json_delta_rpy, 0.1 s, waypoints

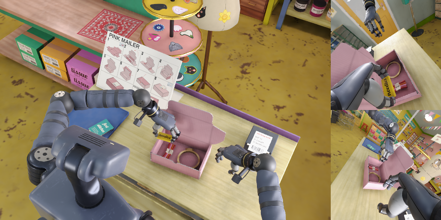R 520 -212 1025, 6 16 -99, 32 93 17, 46, tips 15 17 124, 24 77 125, 6 78 125, -10 40 66, -22 39 59. L 525 72 984, -1 0 -100, -31 95 0, 57, tips 15 -8 125, 24 -79 125, 6 -80 125, -10 -42 56, -22 -42 51. Base. Camera -199 -405 2190, 54 35 -76, 56 -83 1

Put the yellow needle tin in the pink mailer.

{"right": {"position": {"x": 0.3, "y": -0.2, "z": 0.3}, "rotation": {"roll": -0.1, "pitch": 0.0, "yaw": 0.6}, "thumb": {"thumb_x": 0.1, "thumb_y": -0.1, "thumb_z": 0.0}, "index": {"index_x": -0.8, "index_y": -0.3, "index_z": 0.0}, "ring": {"ring_x": 0.0, "ring_y": 0.1, "ring_z": -0.1}, "little": {"little_x": 0.2, "little_y": 0.0, "little_z": 0.0}}, "left": {"position": {"x": 11.7, "y": -36.5, "z": -26.4}, "rotation": {"roll": -0.2, "pitch": -0.3, "yaw": -3.5}, "grip": 0.44, "thumb": {"thumb_x": 1.0, "thumb_y": -18.6, "thumb_z": -1.4}, "index": {"index_x": -0.7, "index_y": 8.9, "index_z": -0.9}, "middle": {"middle_x": -0.1, "middle_y": 8.0, "middle_z": -1.2}, "ring": {"ring_x": 0.7, "ring_y": 0.6, "ring_z": 0.7}, "little": {"little_x": 0.7, "little_y": 0.8, "little_z": 0.3}}}
